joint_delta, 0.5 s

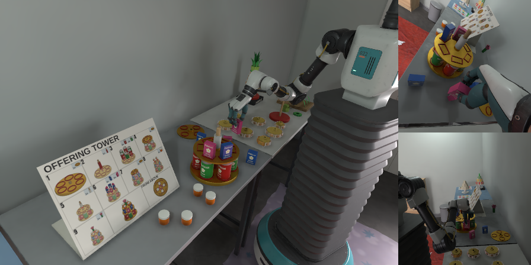R joints -5 26 124 22 -79 11, 413 -306 159, 0 1 -100, 100 8 0, 17, tips 15 30 124, 24 61 125, 6 62 125, -10 41 57, -22 41 52. Torso joints 446. Base. Camera 1135 525 721, -45 -74 -50, -87 49 6

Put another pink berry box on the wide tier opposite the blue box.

R627320426236399582485t501511497i499494498m500496499r500501499l500500499 B500500500
